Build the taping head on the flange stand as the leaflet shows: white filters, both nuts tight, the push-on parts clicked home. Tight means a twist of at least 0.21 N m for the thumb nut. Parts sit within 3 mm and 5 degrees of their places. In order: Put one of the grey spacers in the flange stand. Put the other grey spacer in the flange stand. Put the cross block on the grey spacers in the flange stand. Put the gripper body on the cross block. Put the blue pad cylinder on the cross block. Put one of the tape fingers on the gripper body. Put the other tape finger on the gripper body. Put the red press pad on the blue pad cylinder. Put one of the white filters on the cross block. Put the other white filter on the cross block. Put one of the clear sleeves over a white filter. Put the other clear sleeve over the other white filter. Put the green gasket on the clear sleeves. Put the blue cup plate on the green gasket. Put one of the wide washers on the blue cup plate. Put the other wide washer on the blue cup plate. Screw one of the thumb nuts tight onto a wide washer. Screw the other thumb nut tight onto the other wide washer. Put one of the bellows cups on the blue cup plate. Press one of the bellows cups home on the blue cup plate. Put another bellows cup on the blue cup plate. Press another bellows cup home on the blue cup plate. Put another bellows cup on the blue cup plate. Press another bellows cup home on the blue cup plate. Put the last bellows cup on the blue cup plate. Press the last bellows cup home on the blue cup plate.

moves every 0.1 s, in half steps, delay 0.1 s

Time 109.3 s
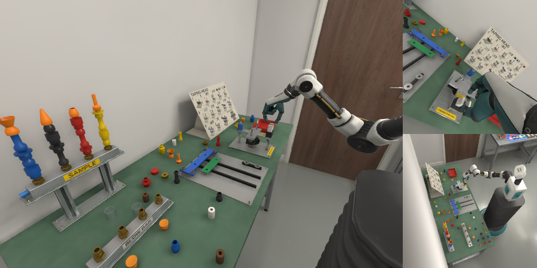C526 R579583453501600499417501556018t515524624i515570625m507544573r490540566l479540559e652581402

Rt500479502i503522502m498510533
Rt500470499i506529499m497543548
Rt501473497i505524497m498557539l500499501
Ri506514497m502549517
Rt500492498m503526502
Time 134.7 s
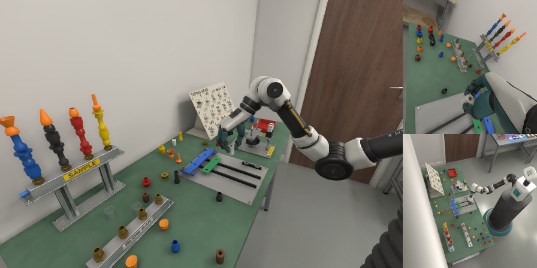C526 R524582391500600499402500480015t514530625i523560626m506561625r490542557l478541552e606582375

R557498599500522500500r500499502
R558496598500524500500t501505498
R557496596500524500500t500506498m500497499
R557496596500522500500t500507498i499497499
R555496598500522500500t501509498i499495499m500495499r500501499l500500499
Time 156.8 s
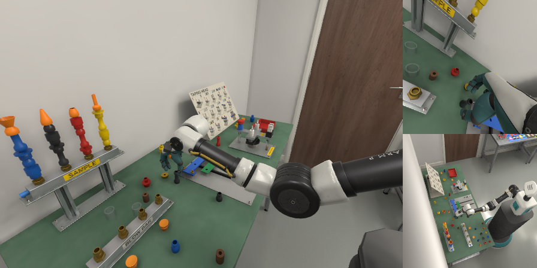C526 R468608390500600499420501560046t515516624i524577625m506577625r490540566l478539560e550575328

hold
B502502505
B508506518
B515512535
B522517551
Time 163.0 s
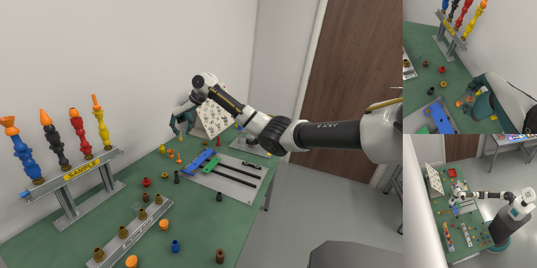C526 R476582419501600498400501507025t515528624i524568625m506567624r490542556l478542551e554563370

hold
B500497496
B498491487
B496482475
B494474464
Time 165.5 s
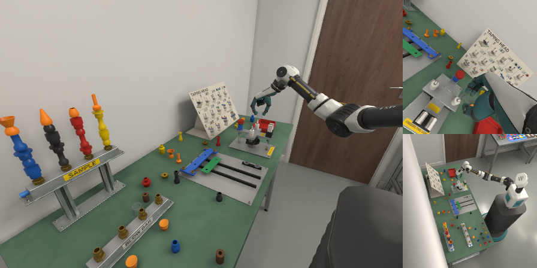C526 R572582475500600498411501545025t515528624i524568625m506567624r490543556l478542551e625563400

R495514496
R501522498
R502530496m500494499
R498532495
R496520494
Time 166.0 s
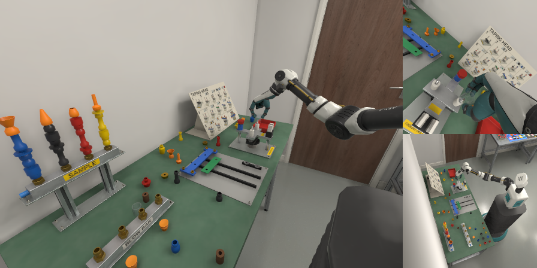C526 R571588475500600498411501545025t515528624i524568625m506567625r490543556l478542551e625565398

R498506495
hold
hold
R503502499
R503506499
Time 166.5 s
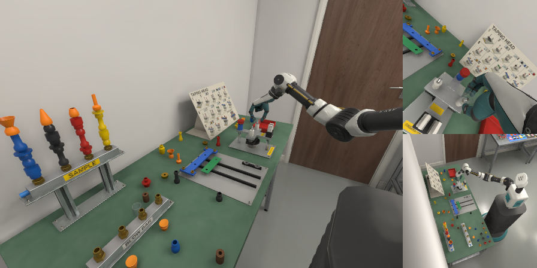C526 R570590475500600498411501545025t515528624i524568625m506567625r490543556l478542551e625566398

R503510499
R501508498
R500504496
R500500496
hold
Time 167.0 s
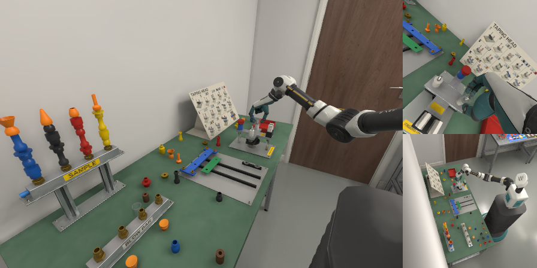C526 R571593475500600498411501545025t515528624i524568625m506567625r490543556l478542551e625567397

hold
R500512496
R500526496
R502534496
R501528498
hold
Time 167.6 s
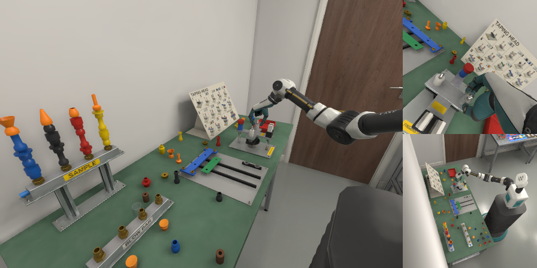C526 R571599475500600498411501545025t515528624i524568625m506567625r490543556l478542551e625569396

R500502496
hold
hold
Rt500510497i500494499m500495498
R499498497t500504500i500498500m500498500
R500496496t500499500i500501500m500501500
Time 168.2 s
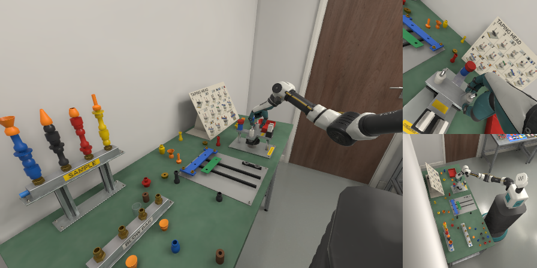C526 R571600475500600498411501545025t515527624i524568625m506567625r490543556l478542551e625569396

R500490496t500497500i499503500m500504500
R502462496t500496500i500505500m500506500
R496430494t500490500i500509500m500510500r500499502l500498504
R474418479500494500500t500492500i500506500m500507500r500498506l500499503
R448430459500488500500r500499504l501498506
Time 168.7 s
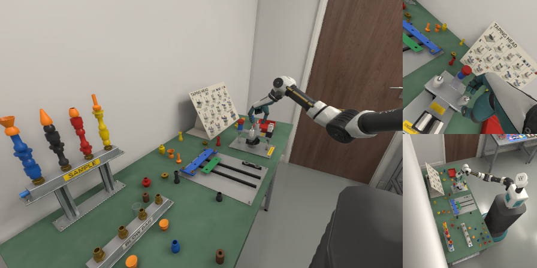C526 R569590474500600498410501544044t515518624i524577625m506577625r490542559l478540554e624566398

R422456442500482500500l500500503
R411482433500480500500r500500502l500500503
R406504429500480500500l500500502
R408514430500480500500r500500502
R412524431500480500500r500500502
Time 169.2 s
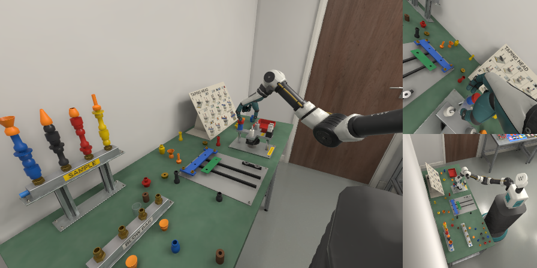C526 R548586459500600498404501529046t515517624i524577625m506577625r490541563l478540558e609571393

R411530433500480500500r500500502l501500501
R413534434502480501500
R411534433502480501500r500500502
R411536433500480500500r500499501l500499501
R411536433500482500500r500499501
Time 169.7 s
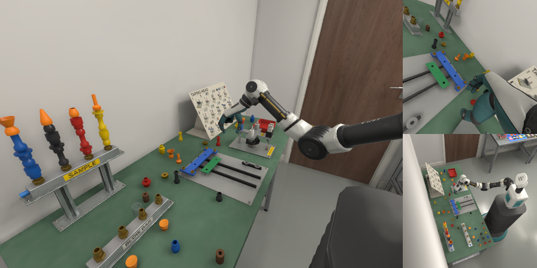C526 R525595443500600499401501512046t515517624i524577625m506577625r490541565l479539559e591577383

R411536433500482500500
R413534434502480501500
R416532435502480501500
R421532439502482501500
R429526447500486500500
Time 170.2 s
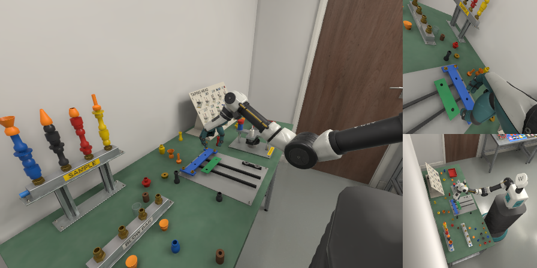C526 R504605427501600499400501496046t515516624i524577625m506577625r490540566l479539560e576577372

R440520456500488500500
R466510471502492501500
hold
R502498496
hold
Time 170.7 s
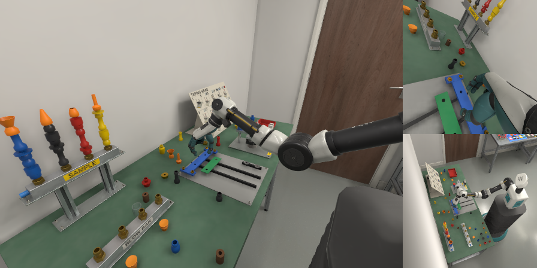C526 R496608421501600500401501490046t515516624i524577625m506577625r490540566l479539560e570575368

hold
hold
B500500501
B501503509
B502508523
R498496495500500500500 B503514540
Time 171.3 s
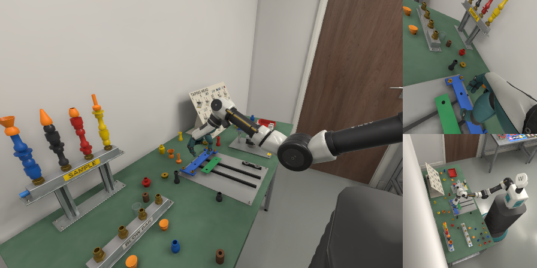C526 R492608418500600500401500487046t515516624i524577625m506577625r490540566l479539560e567575367

R494496493 B504520555
B504523564
B504525570
B505524569
B505523565
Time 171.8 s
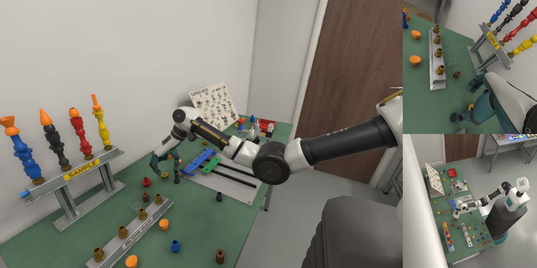C526 R455608381501600500406500465046t515516624i524577625m506577625r490540566l479539560e541575350

B504519555
B502515542
B502509527
hold
hold
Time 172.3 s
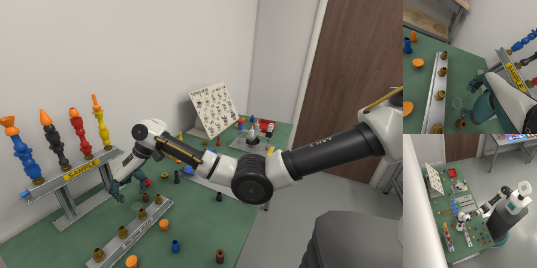C526 R439608357501600500412501452046t515516624i524577625m506577625r490540566l479539560e528575338

hold
hold
hold
hold
hold
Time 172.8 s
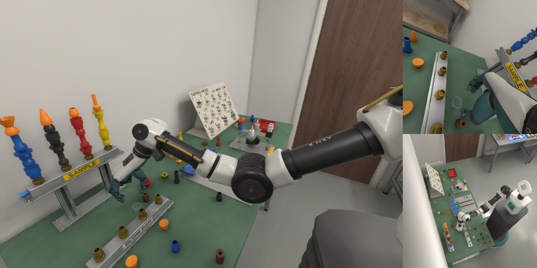C526 R439608358501600500412500453046t515516624i524577625m506577625r490540566l479539560e528575338

hold
hold
R510520496
R516542493
R516556493
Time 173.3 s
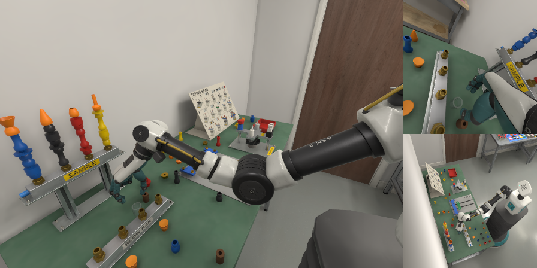C526 R440613358501600500412500453046t515516624i524577625m506577625r490540566l479539560e530577338

R508550494
R506542497
R503530497
R503516497
hold
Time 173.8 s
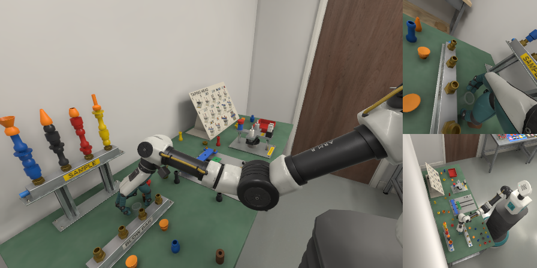C526 R442622358501600500412500453046t515516624i524577625m506577625r490540566l479539560e532580337

hold
hold
Rt500511500i500489500m500488500
hold
Rt500507501i500493501m500493500
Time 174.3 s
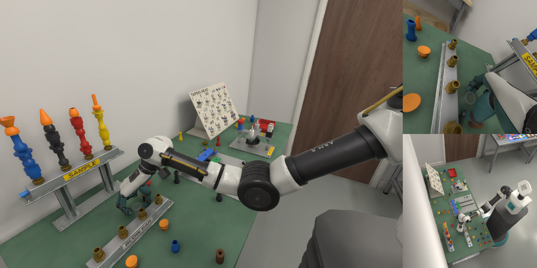C526 R442623358501600500412500453030t515524624i524569625m506569625r490540566l479539560e532580337

Rt500504500i500499500m500499499l500500499
Rt501509498i499497499m500497498r500500497l501500498
Rt501516495i499494498m500494497l501500497
R500478497t501514496r500500497
R499446496t501514496i499491498m500491498r500500497l501500497
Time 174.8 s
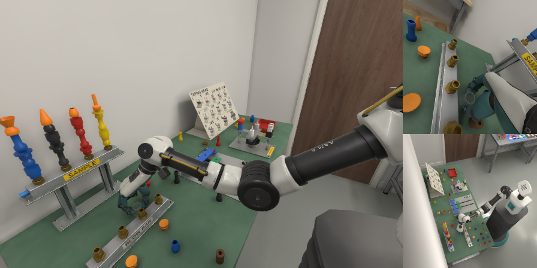C526 R442622358501600500412500453025t515528624i524568625m506568624r490540563l479539557e532580337

R504420507500504500500r500500497
R523414525500510500500r500500497l501500497
R544426549500518500500i499492498r500500497
R561442569500524500500t501515496l500500498
R567456580499526499500
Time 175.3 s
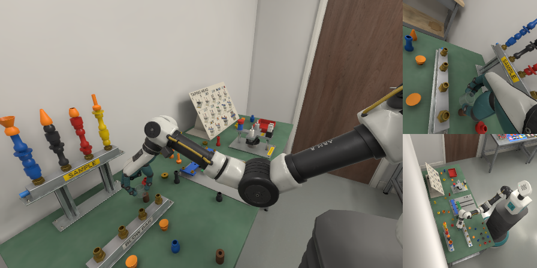C526 R448604366500600500407500463024t515528624i524567625m507567625r491540559l480539553e536581343

R568460582499528499500m499493497r499501498l500501499
R568460582499528499500
R568460579500528500500
R568460579501528499500r500501499l500501499
R568460579501528499500
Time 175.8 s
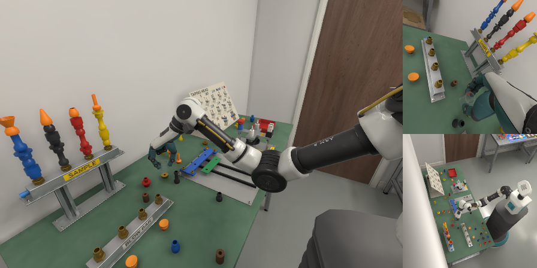C526 R465595387500600499401500486024t515528624i524567625m506566625r490541557l479540552e550584359

R568460582500528500500
R569462580499528499500r500502499l500501499
R568460579499528499500
R564460575500526500500
R558466566500524500500
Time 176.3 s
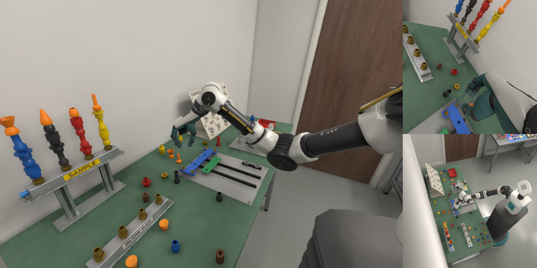C526 R482586408500600499401501510024t515528624i524567625m506566625r490543556l478541551e568578378

R550470558500520500500
R534478540500514500500
R518486518
hold
R500496497
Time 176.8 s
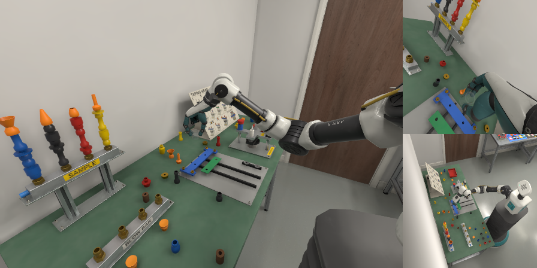C526 R489582417500600499402501521024t515528624i524567625m506566625r490543556l478541551e577572385

Rt500515496
hold
B498496496
B493490488
B488483479
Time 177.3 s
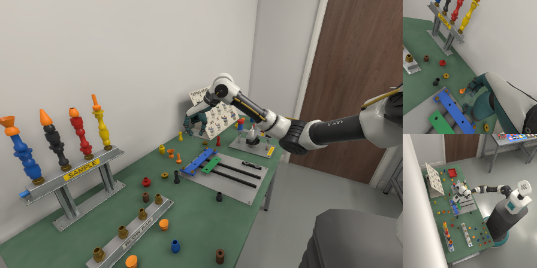C526 R492582419501600499402501522024t515528624i524567625m506567625r490543556l478541551e580572386

B484476471
B481471465
B478469462
B477468460
B478468460
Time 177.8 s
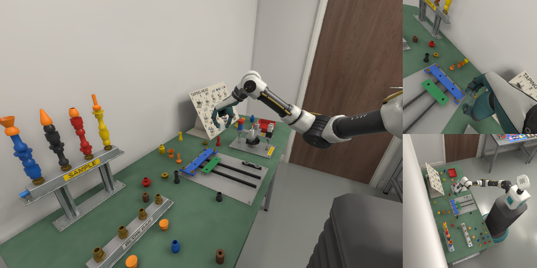C526 R527582441500600498406501534024t515528624i524567625m506567625r490543556l478541551e609572397

B479470463
B481473467
B485478473
B490484481
B495492490
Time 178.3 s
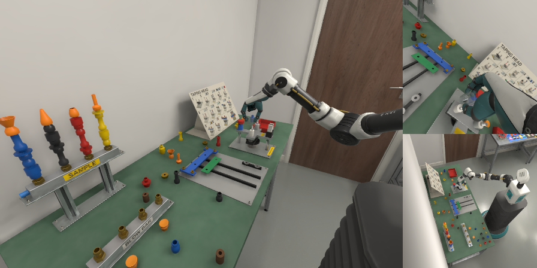C526 R559582455500600499410500544024t515528624i524567625m506567625r490543556l478541551e634572402

hold
hold
hold
hold
hold
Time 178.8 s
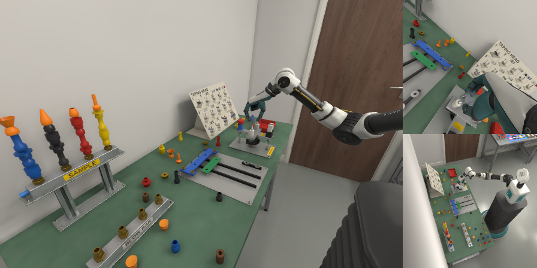C526 R559582455500600499411501545024t515528624i524567625m506567625r490543556l478541551e635572402

hold
hold
hold
hold
hold
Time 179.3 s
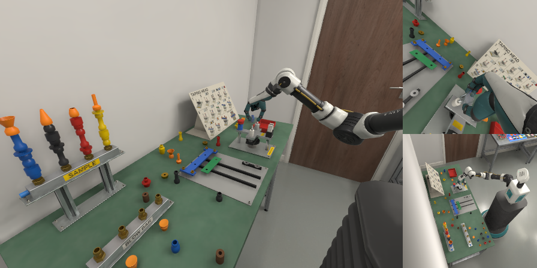C526 R559582456500600499411501545024t515528624i524567625m506567625r490543556l478541551e636572402

R501498498
R499512497
R499528497
R499538495
R498536496
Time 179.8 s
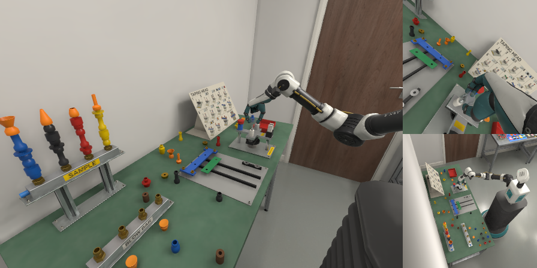C526 R559587456500600498411501545024t515528624i524567625m506567625r490543556l478541551e636574401

R499522495
hold
hold
hold
R501500498
R500506500
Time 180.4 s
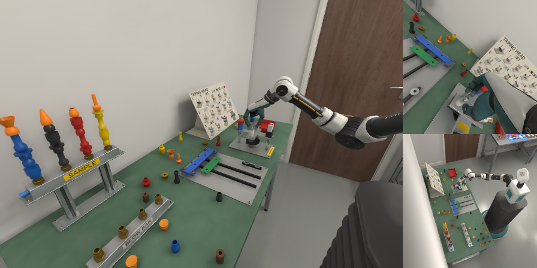C526 R559591455500600499411501545024t515528624i524567625m506567625r490543556l478541551e637575400

R501510498
R499508497
hold
R499498497
hold
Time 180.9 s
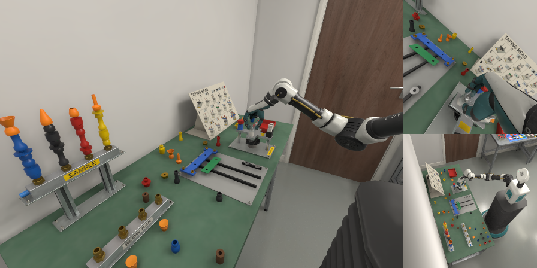C526 R559593456500600499411501545024t515528624i524567625m506567625r490543556l478541551e637576399

hold
R501514498
R501530498
R502536497
R500528496
R500516496
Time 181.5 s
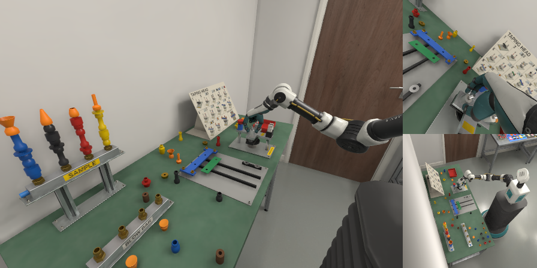C526 R559599456500600498411501545024t515528624i524567625m506567625r490543556l478541551e637578397

hold
Rm501494498
hold
hold
R501498498t500508498i499496499m500497499
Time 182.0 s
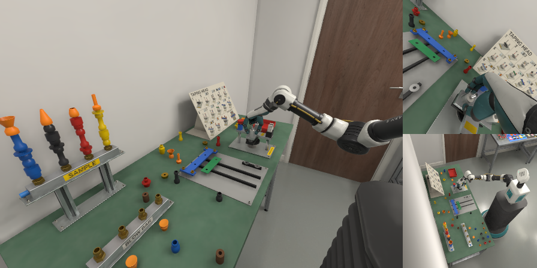C526 R559600456500600499411500545024t514528624i524567625m507567625r490543556l478541551e637579397

R501496498t500501500i499500500m499500500
Rt500498500i500502500m499502500
R499490497t500496500i500504500m500504500
R499464497t500493500i500507500m500507500r500499502l500499501
R496436495t501493500r500497503l500498505
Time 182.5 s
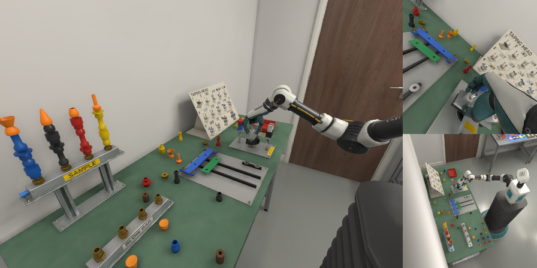C526 R559598456500600498411501545034t514523624i523571625m506571625r490543556l478541551e637578397

R476432482r500498506l500499504
R452450463500502500500r500499504l500499503
R431486448500504500500l501499504
R420514442r500500502l501499504
R417534440501504498500
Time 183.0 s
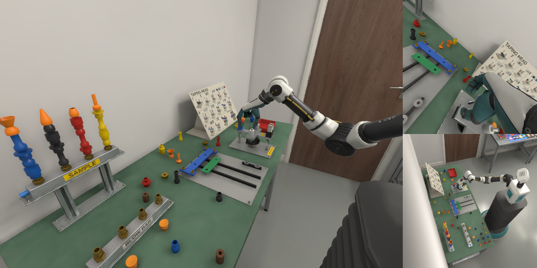C526 R547590447500600499411500546042t515518624i523575625m506575625r490540562l479539558e620582393

R417534440r500500502
R418534441500504500500r500500502l500500501
R418534441502504501500
R418534438502504501500r500500502
R418532438502504501500
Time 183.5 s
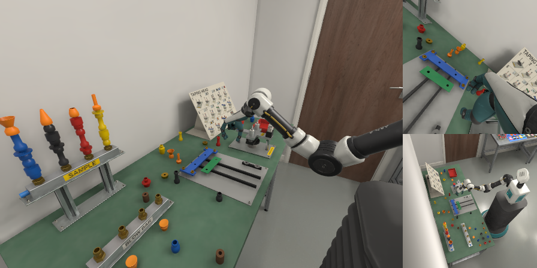C526 R526600433500600499413500549042t515518624i523575625m506575625r490540565l479539559e598588374

R420532442500504500500
R427532446501504498500
R437526454
R449520461502502501500
R470510476
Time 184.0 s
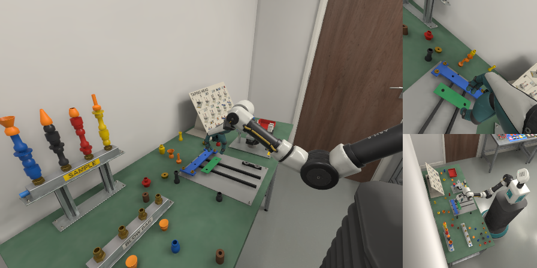C526 R508608421500600499414501552042t515518624i523575625m506575625r490540566l479539559e585587361

R488502489
hold
hold
hold
R501520498
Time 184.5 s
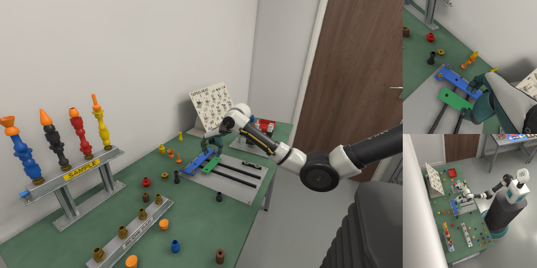C526 R507608420500600499415500552042t515518624i523575625m506575625r490540566l479539559e584587359

R501544498
R501558498501502503500
R501552498504502505500
R505540496504500505500
R506530494
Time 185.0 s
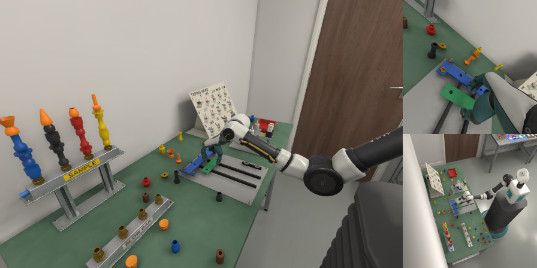C526 R507621420498600501415498552042t515518624i523575625m506575625r490540566l479539559e588590357

R503514495
R502504497
hold
hold
hold
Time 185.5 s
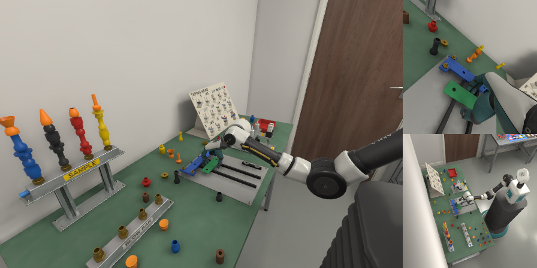C526 R507623420497600501415497552042t515518624i523575625m506575625r490540566l479539559e589591357

Rt500504500i500496500m500496500
hold
Rt500504500i500496500m500496500
Rt500500501i500496500m500496500
Rt500503500i500499500m500499500r500500499l500500499
Rr500500497l500501498
R503478499t500507499i500499500m500499500l501500497
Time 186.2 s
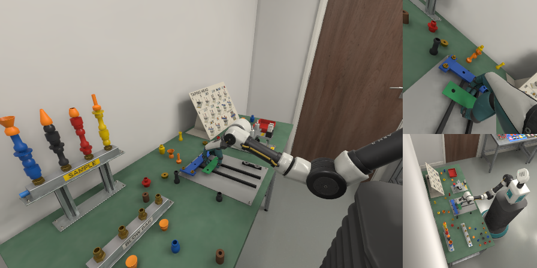C526 R507623420497600501415497552036t515520625i524571625m506571625r490540565l479539559e589591357

R507446504t500506499i500498500r500500497l501500497
R526422520t500505499m500497499r499501498l500501498
R552420537i500497499
R573428554r500501499l500501499
R582432562
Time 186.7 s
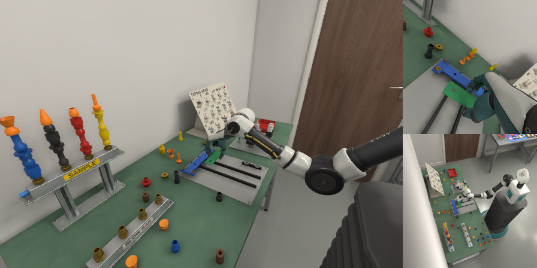C526 R514609425497600501415497552035t515522624i524571625m506571625r490541561l478540556e593590365

R582434561
R582434562
R581436561
R581438561
R584442563
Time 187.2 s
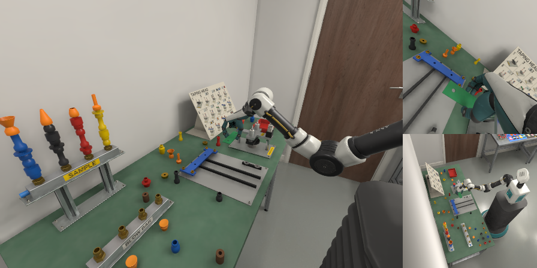C526 R535594441497600501415497552035t515522624i524571625m506571625r490541561l479540555e609586385

R588454567
R590468568
R588482567
R581492561
R569496552
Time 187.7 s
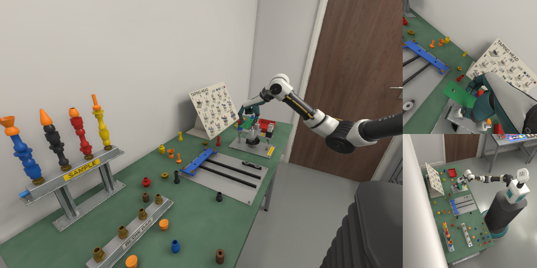C526 R556586458498600501415497552035t515522624i524571625m506571625r490541561l479540555e634574401

R549496535
R523496516
R506496501500502500500
hold
R499496497
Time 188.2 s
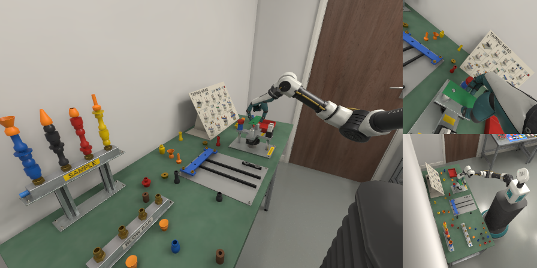C526 R565586465497600501415497553035t515522624i524571625m506571625r490541561l479540555e642570403

R501498498t501505500
R497506501500498500500
R495512501
R496512500500498500500
R498508499
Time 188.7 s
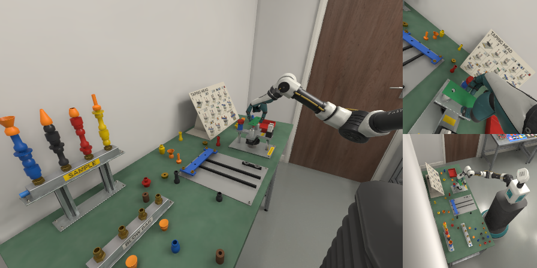C526 R564588466497600501415497552035t516521625i524571625m506571625r490541561l479540555e640571403

R501508498
R500508496
R500506496
hold
hold
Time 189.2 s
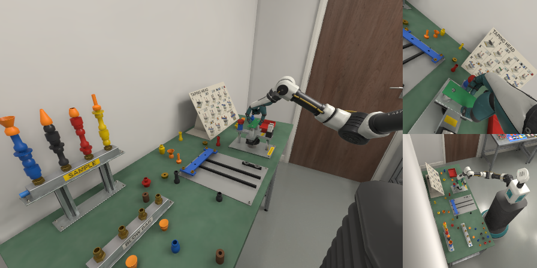C526 R564591465497600501414498552035t516521625i524571625m506571625r490541561l479540555e640572402

hold
R501506498t501507499i499497500r499500499l500500499
R501516498t501508498m500497499r499501498
R502522497t501509498i499495499m500496499r500501498l500500498
R499520497i500495499r500501498l500501498
R499514497
